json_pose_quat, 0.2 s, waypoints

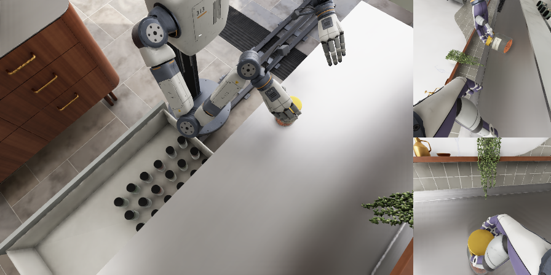R 557 -42 1019, 34 51 -79, 88 -47 8, 60, tips 15 11 124, 21 85 125, 3 86 125, -13 81 122, -28 88 109. L 539 250 992, 64 0 -76, -44 82 -37, 95, tips 15 8 124, 21 -100 126, 3 -103 125, -12 -102 121, -27 -100 105. Camera 623 -508 1750, -26 23 -94, 73 68 -4
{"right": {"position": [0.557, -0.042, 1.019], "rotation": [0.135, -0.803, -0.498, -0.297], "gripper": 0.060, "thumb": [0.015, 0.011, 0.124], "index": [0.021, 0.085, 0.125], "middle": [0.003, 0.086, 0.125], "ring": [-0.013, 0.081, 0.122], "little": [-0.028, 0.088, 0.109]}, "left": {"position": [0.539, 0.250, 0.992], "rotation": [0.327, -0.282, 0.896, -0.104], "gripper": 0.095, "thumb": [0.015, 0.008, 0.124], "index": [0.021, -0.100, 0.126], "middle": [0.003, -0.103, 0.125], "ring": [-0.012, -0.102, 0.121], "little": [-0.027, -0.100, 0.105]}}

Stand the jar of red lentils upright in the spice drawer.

{"right": {"position": [0.558, -0.081, 1.042], "rotation": [0.127, -0.816, -0.477, -0.300], "gripper": 0.045, "thumb": [0.019, 0.055, 0.111], "index": [0.020, 0.058, 0.121], "middle": [0.005, 0.070, 0.122], "ring": [-0.012, 0.075, 0.121], "little": [-0.028, 0.086, 0.110]}, "left": {"position": [0.538, 0.250, 0.993], "thumb": [0.016, 0.009, 0.124], "index": [0.020, -0.103, 0.125], "little": [-0.028, -0.102, 0.104]}}
